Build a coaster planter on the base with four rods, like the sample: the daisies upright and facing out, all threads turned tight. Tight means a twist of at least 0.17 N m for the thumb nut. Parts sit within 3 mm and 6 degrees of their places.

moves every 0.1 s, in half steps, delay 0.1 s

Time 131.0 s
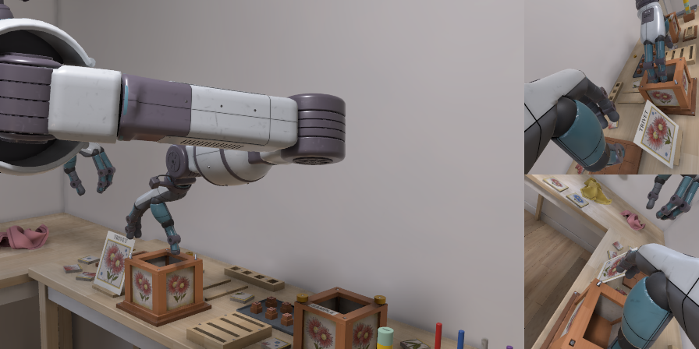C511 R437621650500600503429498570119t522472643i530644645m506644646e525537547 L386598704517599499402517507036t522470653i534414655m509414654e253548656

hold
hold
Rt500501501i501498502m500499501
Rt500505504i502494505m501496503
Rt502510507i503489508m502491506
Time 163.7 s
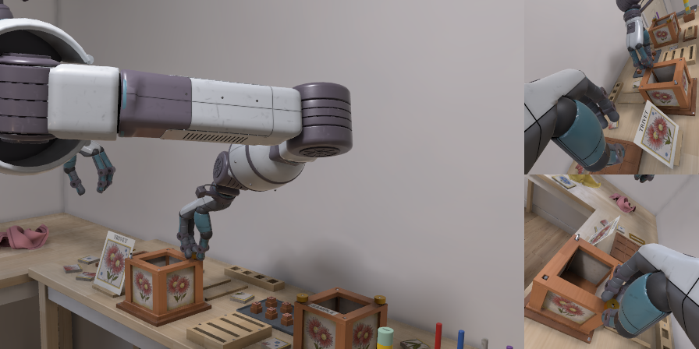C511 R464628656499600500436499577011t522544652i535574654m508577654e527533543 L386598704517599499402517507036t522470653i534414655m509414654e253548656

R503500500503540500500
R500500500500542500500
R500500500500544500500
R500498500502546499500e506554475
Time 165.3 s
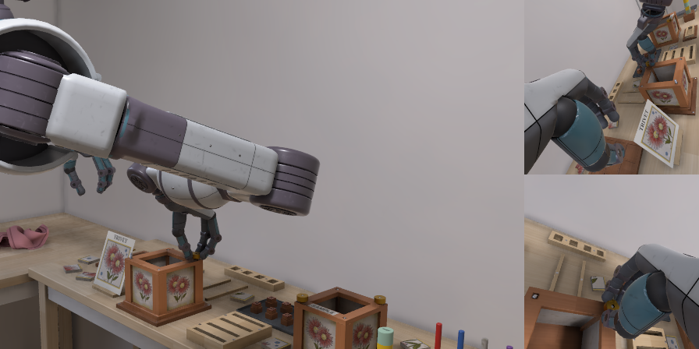C511 R462628656501600501589498546012t522543652i534574654m508576654e514563557 L386598704517599498402517507036t522470653i534414655m509414654e253548657

R504498499499498498500t502519494i498490497m500491497
R504498502t500506498i499497499m500497499
R506498501499496498500t499500500i500501500m500501500
R504498499499492498500t500500499
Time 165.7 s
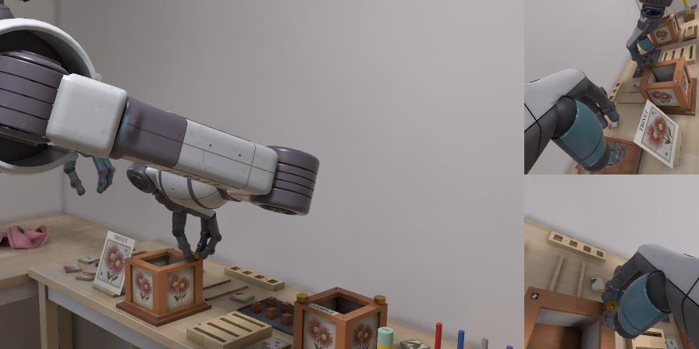C511 R463628656502600501589498546013t522541653i534574654m508576654e514563558 L386598704517599499402517507036t522470653i534414655m509414654e253548656

R503500500498484501500t500501500i500501500m500502500
R500502500498472501500t500501499i500501500m500502500e518476481
R502500499498444501500t500500499i500504500m500504500
R500500497498418501500t499499499e548446434
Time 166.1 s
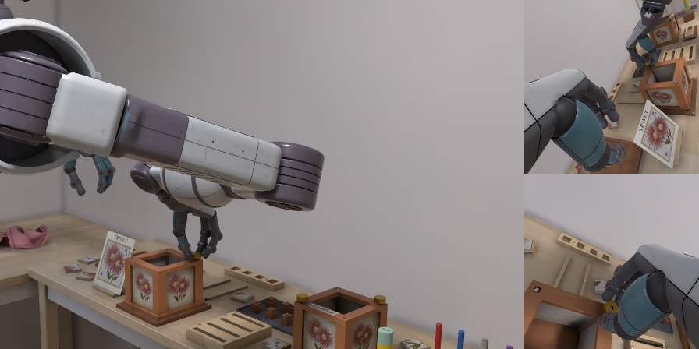C511 R463628657502600501581497559018t522538653i534575654m508578654e516560556 L386598704517599499402517507036t522470653i534414655m509414654e253548657

R502500496498404501500t499499499m500502500
R503500495500402503500i500502500e544436430
R502500496500404503500i500501500m500499500
R500500497500406503500t500499500i500501500e525418467
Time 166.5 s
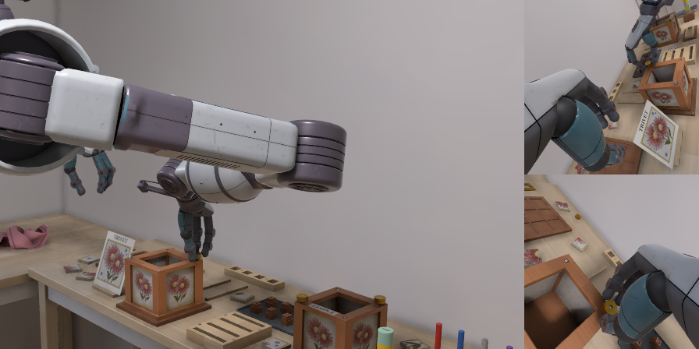C511 R464628656502600501526499596023t522537652i534579654m508581654e525549543 L386598704517599499402517507036t522470653i534414655m509414654e253548656

R500500500501418504500t500498501i500501500m500501500
R501498502501434504500i500502500
R499502498499442506500m501501501e498414527
R503498500500456503500m501501501
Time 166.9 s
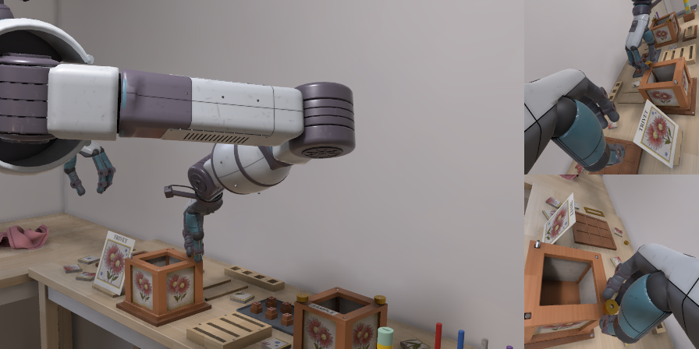C511 R463628656501600501472499596026t521535653i534581654m508581654e528533540 L386598704517599498402517507036t522470653i534414655m509414654e253548657

hold
hold
hold
hold
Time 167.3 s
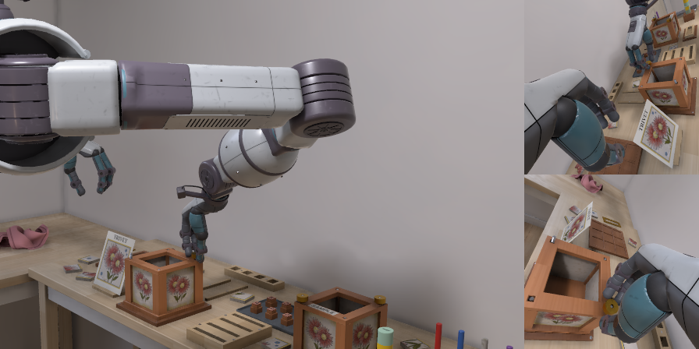C511 R464628656500600501459499591027t521534653i534581654m509582655e527524544 L386598704517599498402517507036t522470653i534414655m509414654e253548657

hold
hold
R498500501e503518490
Re505544481
Re506558472
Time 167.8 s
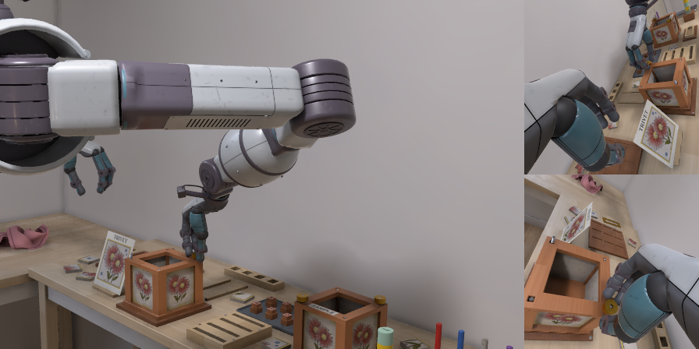C511 R464628656500600501459498591027t521534653i534581654m509582655e528525544 L386598704517599499402517507036t522470653i534414655m509414654e253548656

Re503562472
Re502560473
Re499560476
Re498556478
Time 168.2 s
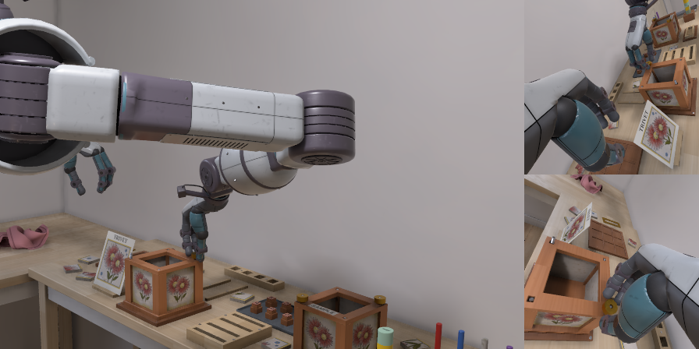C511 R464628656499600501459499591027t521535653i534581654m509582655e528537538 L386598704517599499402517507036t522470653i534414655m509414654e253548656

hold
hold
hold
R500498497501498502500t500502500i500499500m500497499
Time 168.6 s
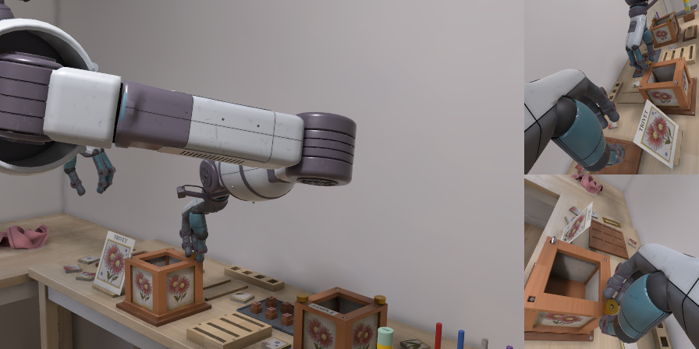C511 R464628656500600501458498591027t521535653i534581654m509582655e528544536 L386598704517599499402517507036t522470653i534414655m509414654e253548656

Rt500504500i500496500m500494499
R500498497t500504500i500492500m500495500
R499498498500504500500t500504500i500496500m500496500
R499500498499524498500t500504500i499501500m500501500
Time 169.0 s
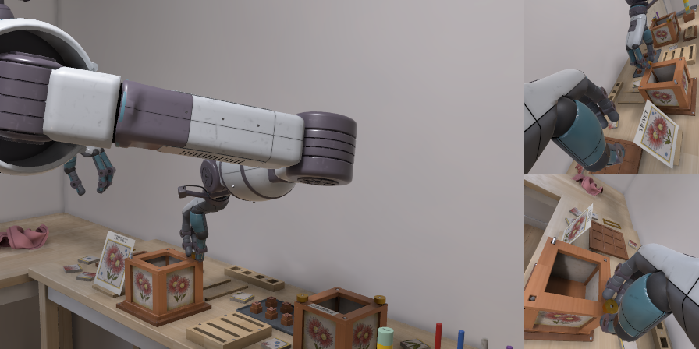C511 R464628656499600502458498591020t522538653i534578654m509578654e528544535 L386598704517599499402517507036t522470653i534414655m509414654e253548656

R499502498499546498500i499502500
R497502500500562500500t500504500
R497500500502572499500t500504499i500496500m499496499
R498500501502582499500t502517494i499489497m499489496
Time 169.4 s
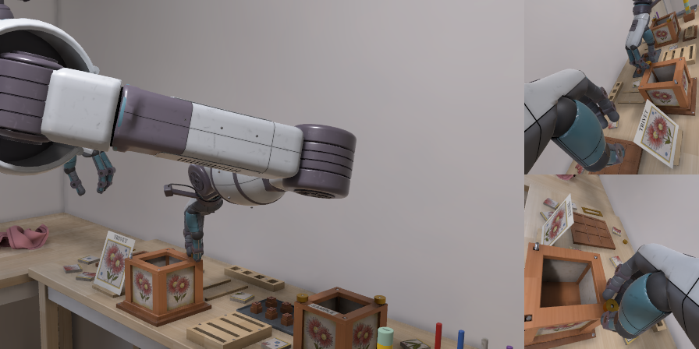C511 R463628655499600501485499599018t521541653i534579655m509580655e527551533 L386598704517599498402517507036t522470653i534414655m509414654e253548657

R498500504502592499500t504529488i498483494m499482493e464572536
R495500504500598497500t504532486i497483493m499482492
R497498505500600497500t505532487i497483494e448562576
R498498504500582497500
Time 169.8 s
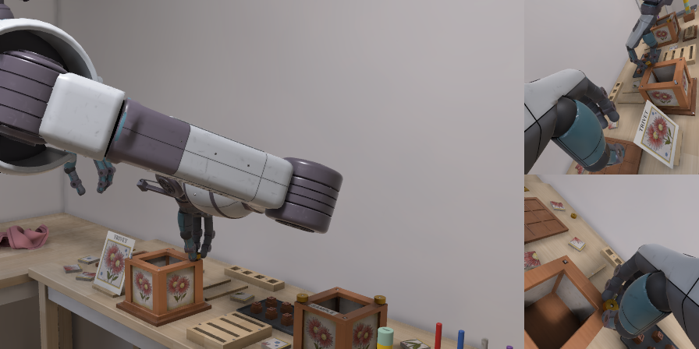C511 R463628656500600501548499588012t521543652i534575654m509576654e520567539 L386598704517599499402517507036t522470653i534414655m509414654e253548657

R500498503502544496500
Rt507531487i496486495m500485494
Rt507529488i496487495m500486494
R501498502499500498500t507527489i497488495m500487494
